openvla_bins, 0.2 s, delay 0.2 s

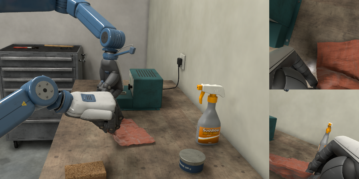R -88 123 878, 22 70 68, 92 -38 9, 0, tips 21 58 178, 35 74 178, 9 74 179, -14 61 79, -31 60 72. L -130 63 1070, -40 82 -42, -31 -55 -78, 0, tips 21 -56 177, 24 -73 178, 9 -64 89, -14 -61 80, -31 -59 72. Camera 469, 4 -95 -30

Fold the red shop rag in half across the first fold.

111 139 128 128 130 123 0 128 128 128 128 128 128 128 128 128 128 128 128 128 128 128 111 139 128 128 128 128 0 128 128 128 128 128 128 128 128 128 128 128 128 128 128 128
